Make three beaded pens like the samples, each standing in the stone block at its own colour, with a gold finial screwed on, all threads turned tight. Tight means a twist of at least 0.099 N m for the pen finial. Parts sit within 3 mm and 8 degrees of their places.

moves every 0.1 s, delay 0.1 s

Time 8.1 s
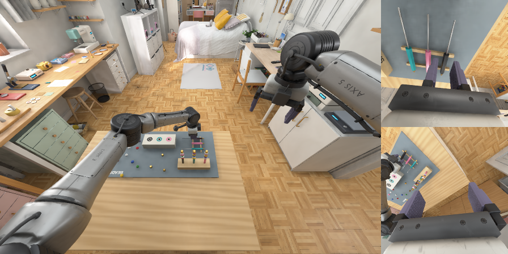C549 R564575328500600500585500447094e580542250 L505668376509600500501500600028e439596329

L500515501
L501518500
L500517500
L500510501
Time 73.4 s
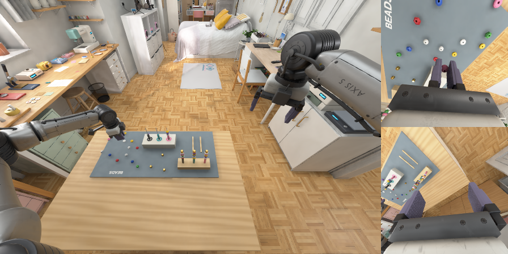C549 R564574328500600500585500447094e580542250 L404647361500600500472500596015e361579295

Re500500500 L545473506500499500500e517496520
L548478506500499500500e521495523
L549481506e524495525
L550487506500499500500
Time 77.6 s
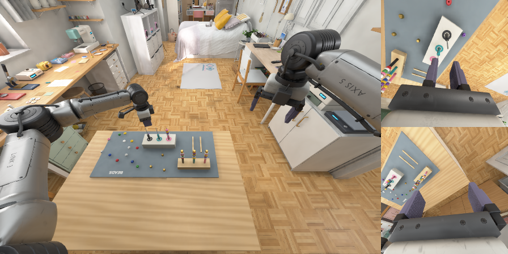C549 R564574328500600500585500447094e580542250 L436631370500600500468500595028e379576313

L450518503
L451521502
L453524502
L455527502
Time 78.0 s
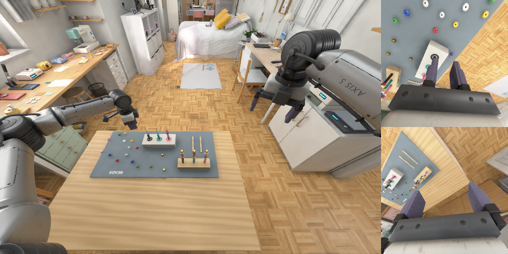C549 R564574328500600500585500447094e580542250 L414640371500600500468500595028e369578305

L457530502
L460534502
L464538502
L471541501
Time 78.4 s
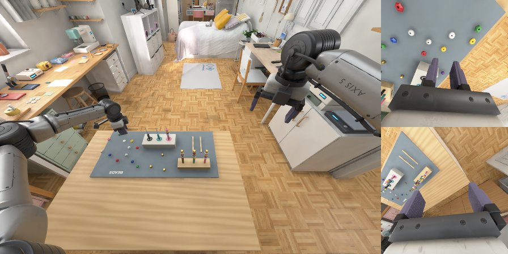C549 R564574328500600500585500447094e580542250 L397655372500600500468500595028e366581302

L478541501
L487533501
L495523500e506502505
L499512500
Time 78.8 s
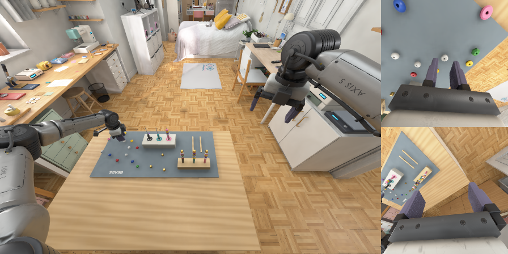C549 R564574328500600500585500447094e580542250 L390670372500600500468500595028e369584304

hold
hold
hold
hold
L501505500
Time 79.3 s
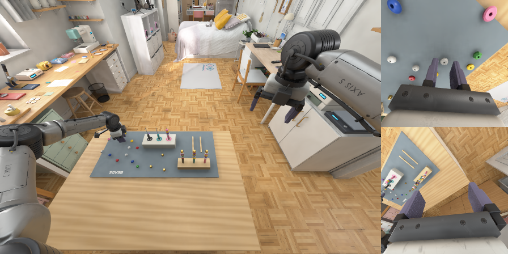C549 R564574328500600500585500447094e580542250 L390671372500600500468500595028e369584305

L500511500
L500514500
L500512500
L500507500
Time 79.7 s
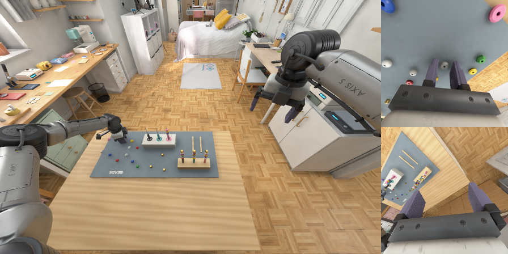C549 R564574328500600500585500447094e580542250 L390676372500600500468500595028e371586306

hold
hold
L501500500500499500485
hold
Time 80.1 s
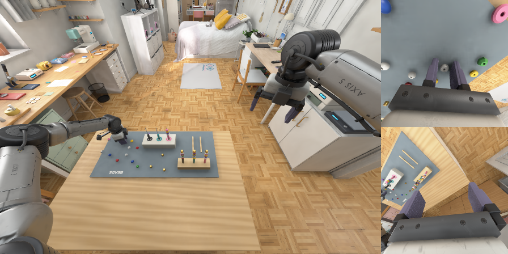C549 R564574328500600500585500447094e580542250 L390677372500600500467500594028e371586306

L500500500
hold
hold
hold
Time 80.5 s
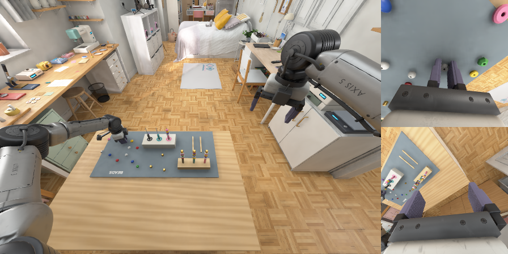C549 R564574328500600500585500447094e580542250 L390677372500600500467500594017e371586306

hold
L500500500500500500495
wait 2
L501492500
L502483500
L503472500500499500500
L507462500500498500500
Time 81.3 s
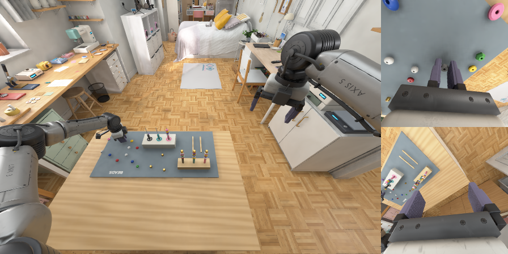C549 R564574328500600500585500447094e580542250 L391670372500600500466500594017e369584304

L515455499500498500500
L522454499500498500500
L530457499500498500500
L536461499499498500500
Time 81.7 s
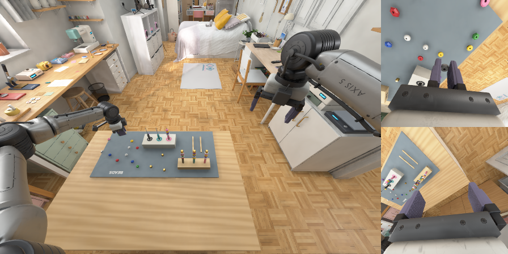C549 R564574328500600500585500447094e580542250 L400650372500600501463499593017e366580301

L542467498499498500500
L545472498500498499500
L548476498500498499500e516494516
L550480498500498500500e520493519
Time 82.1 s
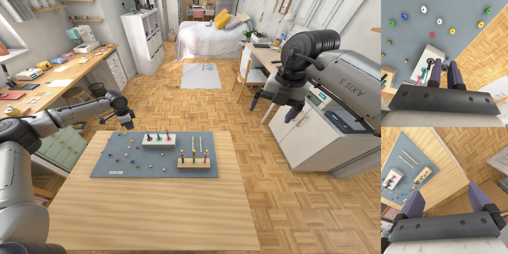C549 R563574328500600500585500447094e580542250 L419637371500600500460500592017e371578306

L552485498500498500500e523495520
L552489497500498500500e525497520
L552492497499497500500e529497520
L553495498e533497521
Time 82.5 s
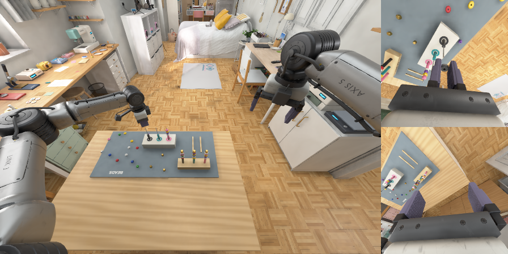C549 R564574328500600500585500447094e580542250 L442632370500600500457500590017e382576315

L553500498500498500500e534499520
L549504498500498500500e533499517
L537507498500498499500e526502513
L524508499
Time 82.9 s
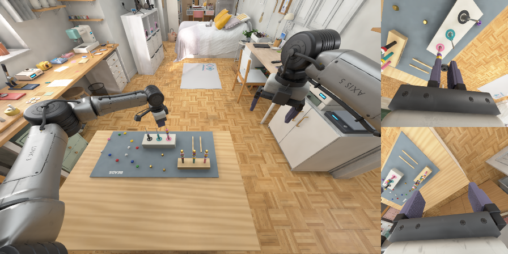C549 R564574328500600500585500447094e580542250 L463633369500600500454500589017e396575323

L511507499
L503504500
hold
hold
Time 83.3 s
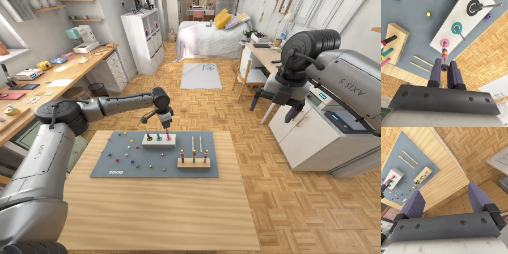C549 R564574328500600500585500447094e580542250 L466635369500600500454500589017e398576324

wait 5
L500504500
L500508500
L500510499
L500510499
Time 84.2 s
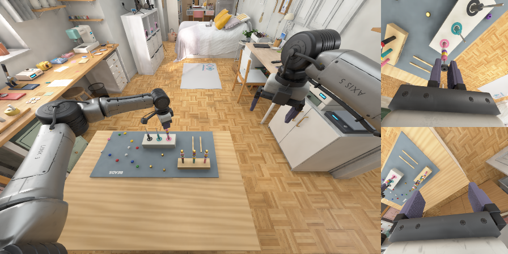C549 R564574328500600500585500447094e580542250 L466637369500600500454500589017e398577324

L500510500
L500510500500500500511
L500507500
L500503500
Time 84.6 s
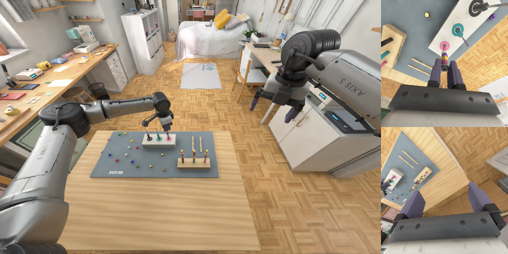C549 R564574328500600500585500447094e580542250 L466641369500600500454500589017e399579324

hold
hold
hold
L497490500
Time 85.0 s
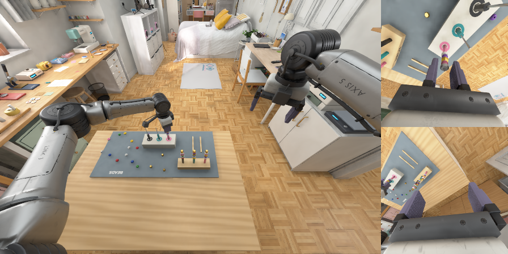C549 R564574328500600500585500447094e580542250 L466641369500600500454500589028e399579324

L491480501500502500500
L477476502500503500500
L462479502500504501500
L452486502500504500500
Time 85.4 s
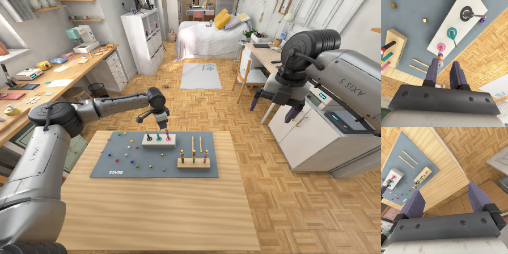C549 R564574328500600500585500447094e580542250 L456632370500600500458500591028e391576320

L448495502500504500500e465497481
L447504503500505500500e468499480
L448511503500505500500e471502480
L449518503500504500500e475504481
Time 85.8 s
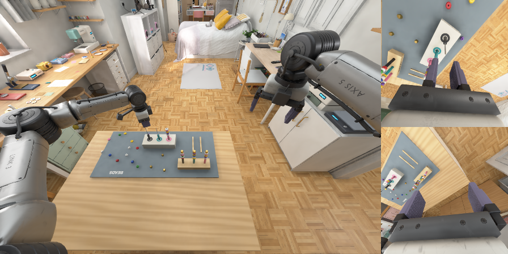C549 R564575328500600500585500447094e580543250 L433634371500600500464500593028e377577312

L451522502500504500500
L455528503500505500500
L459534503500505501500
L465540502500504501500
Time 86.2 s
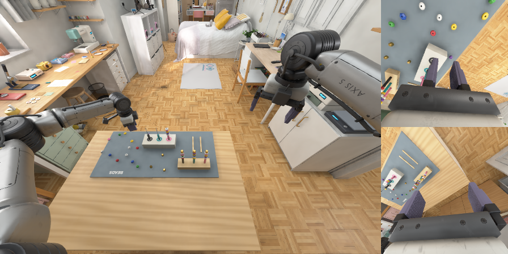C549 R564574328500600500585500447094e580542250 L413645372500600500471500596028e370579305

L471544501500504500500
L479545501500504500500
L487543501501504500500
L494534500501503500500
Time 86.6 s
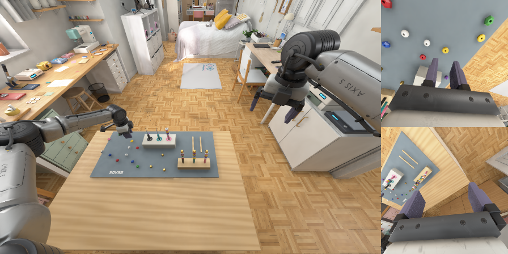C549 R564574328500600500585500447094e580542250 L403665372500600500477500597028e371583306

L498523500
L499511500500501500500
hold
hold
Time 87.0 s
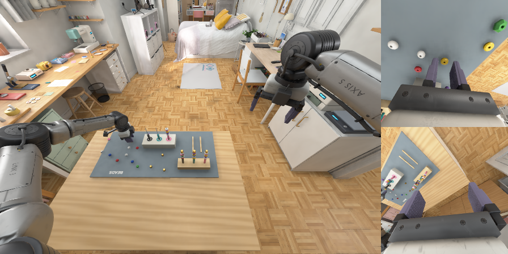C549 R564574328500600500585500447094e580542250 L403671372500600500479500598028e372585307

hold
hold
L501505500
L501511500
L501514500
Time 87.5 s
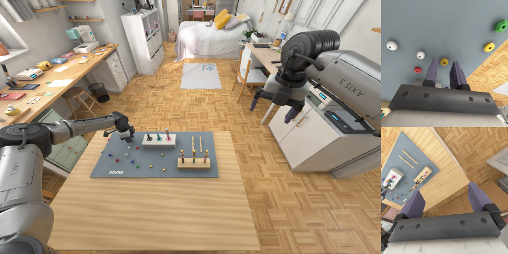C549 R564574328500600500585500447094e580542250 L403673372500600500479500598028e373586308

L501512500e506501505
L500507500
hold
hold
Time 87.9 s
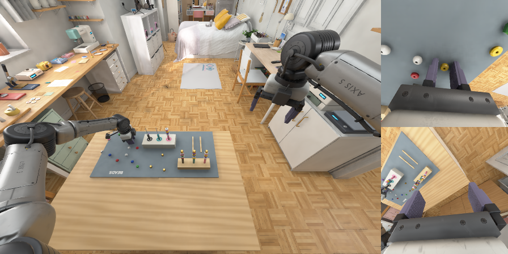C549 R564574328500600500585500447094e580542250 L403677372500600500479500598028e375587309

L500500499500500500485
hold
hold
hold
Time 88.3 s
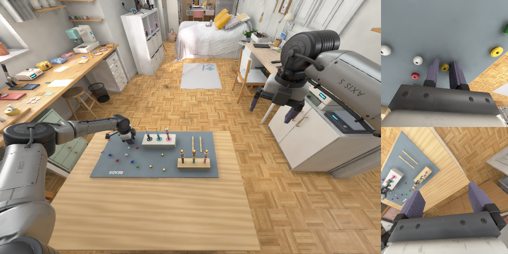C549 R564574328500600500585500447094e580542250 L403677372500600500479500598017e375587309

hold
hold
L500500500500500500495
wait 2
L500493500500499500500
L501484500
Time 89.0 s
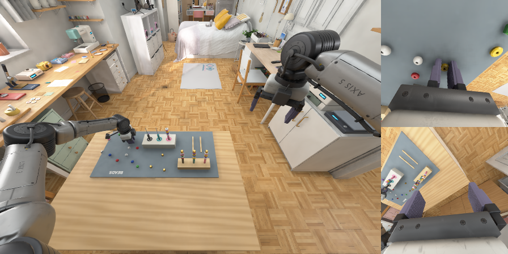C549 R564574328500600500585500447094e580542250 L403676372500600500478500598017e374586309

L502471501500499500500
L505460500500498500500
L510453500
L517450499500498500500
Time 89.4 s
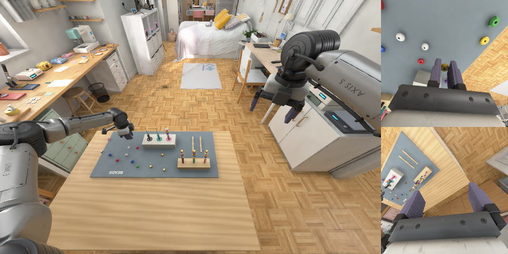C549 R564575328500600500585500447094e580542250 L405660372500600501476499597017e370582305

L524452498499497500500
L530456498
L537462498500498500500
L542468497500497500500
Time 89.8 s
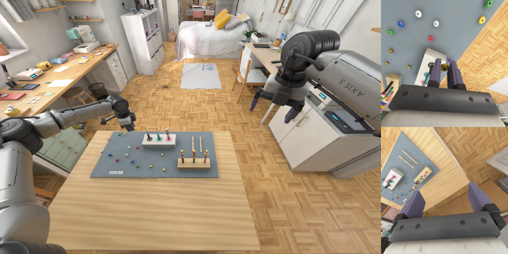C549 R564575328500600500585500447094e580542250 L418640371500600501472499596017e371578306

Re500501500 L547475497e519492517
L550482497500498500500
L551490496500498500500
L548499496499498500500
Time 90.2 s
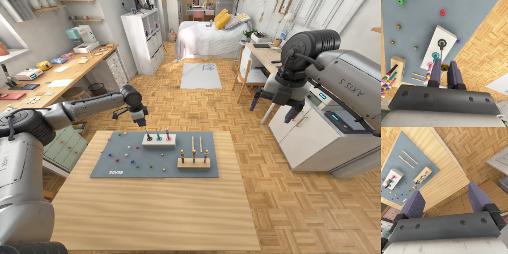C549 R564574328500600500585500447094e580543250 L439631370500600501469499595017e380576314

L537506497499498500500
L524509498
L511507499
L502505500
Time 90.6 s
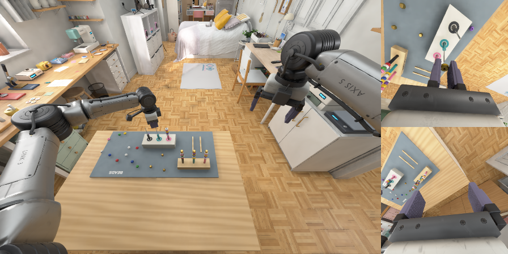C549 R564574328500600500585500447094e580543250 L451634369500600500467500594017e387577318

hold
hold
hold
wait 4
L501504500
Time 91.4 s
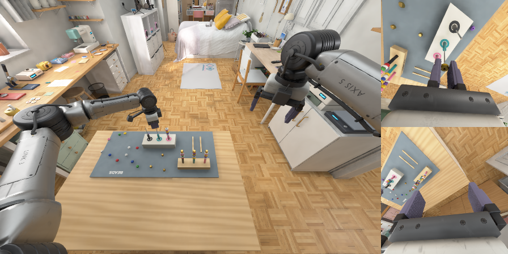C549 R564574328500600500585500447094e580543250 L450635369500600500467500594017e387577318

L501508501
L501511500
L500514500
L500523500e502503501
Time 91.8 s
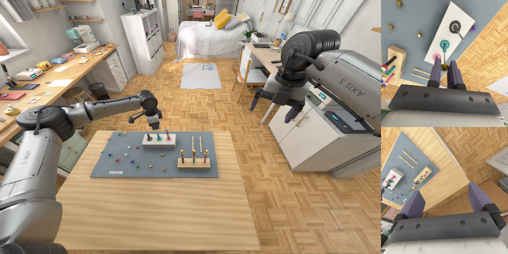C549 R564574328500600500585500447094e580543250 L451639369500600500467500594017e388579319

L500531500
L500530500
L500526500500499500511
L500515500
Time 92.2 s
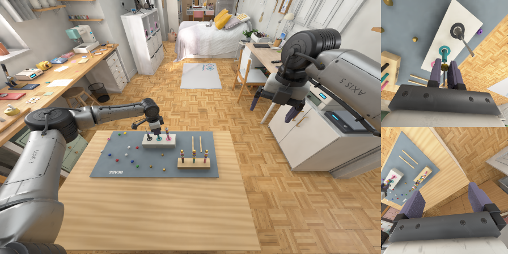C549 R564574328500600500585500447094e580542250 L451652369500600500467500594017e390582320

L500505500
hold
hold
hold
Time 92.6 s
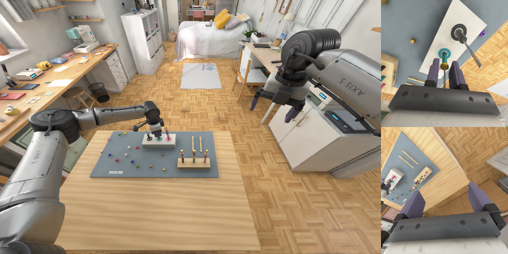C549 R564574328500600500585500447094e580542250 L451653369500600500466500594028e390582320

hold
hold
L500491500
L500480500
